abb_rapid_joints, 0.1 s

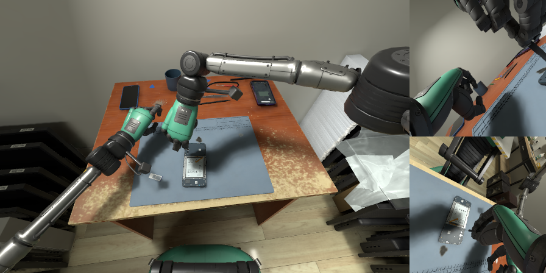R joints 94 15 -97 81 116 -77 -106, 439 60 847, 22 13 -97, -94 30 -17, 0, tips 15 36 125, 21 47 122, 4 52 123, -9 33 67, -19 34 62. L joints 4 39 -20 109 -20 -3 45, 555 162 822, 74 -24 -63, -53 37 -76, 11, tips 17 -29 106, 18 -65 108, 7 -44 74, -10 -40 66, -21 -39 60. Torso joints 217. Base. Head 0 44. Camera 148 0 1258, 60 0 -80, 0 -100 0
T_ROB_R: MoveAbsJ [94.3,15.1,-96.6,81.3,115.8,-76.5,-105.8], vmax, fine, tool0;
T_ROB_R: g_MoveTo 0.0;
T_ROB_R: Set_thumb [15.3,36.1,124.8];
T_ROB_R: Set_index [21.0,47.3,122.1];
T_ROB_R: Set_middle [4.2,51.7,122.9];
T_ROB_R: Set_ring [-8.7,32.8,67.2];
T_ROB_R: Set_little [-19.5,33.8,62.2];
T_ROB_L: MoveAbsJ [4.2,38.7,-19.7,109.5,-19.6,-3.3,45.4], vmax, fine, tool0;
T_ROB_L: g_MoveTo 10.6;
T_ROB_L: Set_thumb [17.4,-28.6,106.3];
T_ROB_L: Set_index [17.8,-64.8,107.8];
T_ROB_L: Set_middle [6.5,-43.6,74.0];
T_ROB_L: Set_ring [-9.6,-40.0,65.9];
T_ROB_L: Set_little [-20.9,-39.2,59.7];
Set_torso [217.0];
Set_base [0.0,0.0,0.0];
Set_head [0.1,43.9];

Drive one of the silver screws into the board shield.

T_ROB_R: MoveAbsJ [94.3,15.4,-96.6,81.8,115.6,-75.8,-104.6], vmax, fine, tool0;
T_ROB_R: Set_thumb [14.8,41.0,123.5];
T_ROB_R: Set_index [20.8,45.9,120.9];
T_ROB_R: Set_middle [4.4,50.0,122.5];
T_ROB_R: Set_ring [-8.8,32.0,67.8];
T_ROB_R: Set_little [-19.0,33.4,62.5];
T_ROB_L: g_MoveTo 11.1;
T_ROB_L: Set_thumb [17.3,-28.0,106.5];
T_ROB_L: Set_index [18.0,-64.7,107.8];
T_ROB_L: Set_middle [6.5,-43.7,74.2];
T_ROB_L: Set_ring [-9.6,-40.0,65.8];
T_ROB_L: Set_little [-20.6,-39.3,59.8];
Set_base [0.0,0.1,0.0];
Set_head [0.2,43.9];
